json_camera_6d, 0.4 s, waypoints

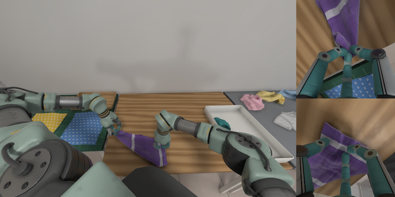R 74 278 655, -1 77 63, 4 63 -77, 31, tips 0 -47 146, 10 6 147, -10 6 147. L -194 198 686, 26 76 60, -5 63 -77, 4, tips 0 20 146, 4 -1 145, -5 3 147. Base. Head 37 39. Camera 1442, 0 -77 -63
{"right": {"position": [0.074, 0.278, 0.655], "rotation": [0.999, -0.019, 0.034, 0.039, 0.633, -0.773], "gripper": 0.031, "thumb": [0.000, -0.047, 0.146], "index": [0.010, 0.006, 0.147], "middle": [-0.010, 0.006, 0.147]}, "left": {"position": [-0.194, 0.198, 0.686], "rotation": [0.965, -0.167, -0.202, -0.053, 0.632, -0.773], "gripper": 0.004, "thumb": [0.000, 0.020, 0.146], "index": [0.004, -0.001, 0.145], "middle": [-0.005, 0.003, 0.147]}, "base": [0.000, 0.000, 0.000], "head": [0.650, 0.682]}

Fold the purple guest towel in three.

{"right": {"position": [0.074, 0.283, 0.659], "rotation": [0.999, -0.016, 0.033, 0.035, 0.636, -0.771], "gripper": 0.031, "thumb": [0.000, -0.047, 0.146], "index": [0.010, 0.006, 0.147], "middle": [-0.010, 0.006, 0.147]}, "left": {"position": [-0.194, 0.198, 0.685], "rotation": [0.965, -0.167, -0.203, -0.053, 0.632, -0.773], "gripper": 0.014, "thumb": [0.000, 0.005, 0.139], "index": [-0.015, 0.009, 0.131], "middle": [0.021, 0.012, 0.129]}, "base": [0.000, 0.000, 0.000], "head": [0.649, 0.682]}
